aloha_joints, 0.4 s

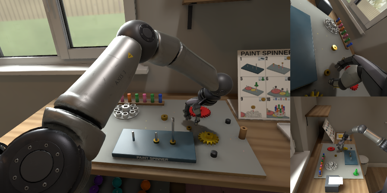R joints 132 35 -64 81 -102 67 62, 352 -568 54, 0 1 -100, 99 14 0, 31, tips 13 18 105, 20 61 106, 5 61 105, -8 34 55. Torso joints 694. Base. Camera -146 -245 435, 87 -25 -43, -30 -95 -6
[2.306, 0.612, -1.119, 1.410, -1.780, 1.171, 1.085, 0.38, 0.013, 0.018, 0.105, 0.020, 0.061, 0.106, 0.005, 0.061, 0.105, -0.008, 0.034, 0.055, 0.694, 0.000, 0.000, 0.000]

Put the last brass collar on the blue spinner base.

[2.303, 0.610, -1.116, 1.415, -1.775, 1.162, 1.077, 0.39, 0.013, 0.018, 0.105, 0.020, 0.061, 0.105, 0.005, 0.061, 0.105, -0.008, 0.034, 0.055, 0.694, 0.000, 0.000, 0.000]
